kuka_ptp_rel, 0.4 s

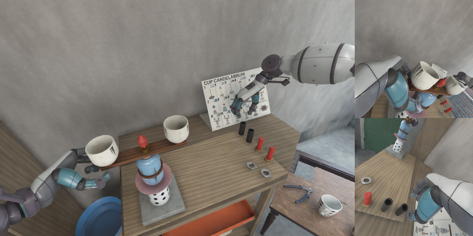R joints 92 60 -91 64 125 -61 -71, 762 -496 149, 0 0 -100, 46 89 0, 40, tips 21 28 153, 34 89 155, 9 88 154. L joints 46 29 -9 88 92 -71 22, 749 166 291, -25 -90 -37, -96 27 -1, 36, tips 23 -19 142, 23 -97 143, 9 -54 93. Torso joints 534. Camera 374 142 652, 69 -41 -59, -57 -82 -10

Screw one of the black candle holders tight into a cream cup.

R: PTP_REL {A1 -3.52, A2 -0.19, A3 0.90, A4 0.21, A5 0.03, A6 2.45, A7 -1.41}
R: GRIP(40.5)
L: GRIP(26.9)
L: SET_thumb({thumb_x 1.5, thumb_y -6.1, thumb_z -6.8})
L: SET_index({index_x 1.8, index_y 6.8, index_z -6.2})
